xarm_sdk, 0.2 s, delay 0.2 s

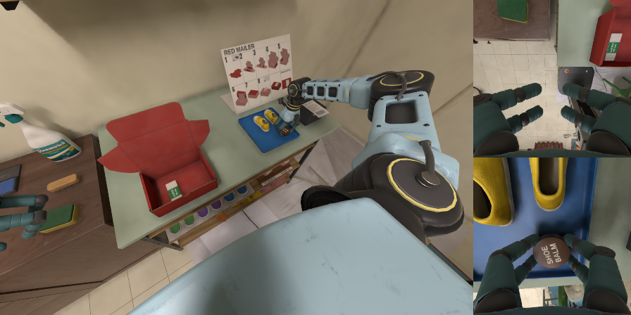R 458 -502 23, 0 -1 -100, -10 -99 1, 33, tips 19 -25 130, 19 24 130, -19 28 131, -19 -30 131. L 367 303 245, 0 0 -100, -1 -100 0, 25, tips 19 20 110, 19 -20 109, -19 -20 109, -19 20 109. Base. Head -32 56. Camera 119 -1 580, 47 -31 -82, -53 -85 3
right.set_servo_cartesian([457.7, -501.7, 23.4, 179.6, 0.0, -5.9])
right.set_gripper_position(254)
right.move_thumb(19.1, -25.3, 129.9)
right.move_index(18.6, 24.2, 130.5)
right.move_middle(-18.6, 27.8, 130.7)
right.move_ring(-18.6, -29.7, 130.7)
left.set_servo_cartesian([367.2, 303.1, 245.0, -179.9, 0.3, -0.3])
left.set_gripper_position(187)
left.move_thumb(18.6, 20.4, 109.6)
left.move_index(18.6, -20.4, 108.6)
left.move_middle(-18.6, -20.3, 108.9)
left.move_ring(-18.6, 20.2, 108.7)
base.move(0.0, 0.0, 0.0)
head.move(-31.7, 56.1)

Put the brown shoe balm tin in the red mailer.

right.set_servo_cartesian([452.5, -478.1, 113.2, 179.5, 0.0, -6.0])
right.set_gripper_position(139)
right.move_thumb(18.8, -12.8, 126.2)
right.move_index(18.6, 5.9, 124.0)
right.move_middle(-18.6, 4.7, 123.3)
right.move_ring(-18.6, -5.6, 123.6)
left.set_servo_cartesian([366.9, 303.3, 244.9, -179.9, 0.3, -0.4])
left.move_index(18.6, -20.5, 108.5)
left.move_ring(-18.6, 20.3, 108.6)
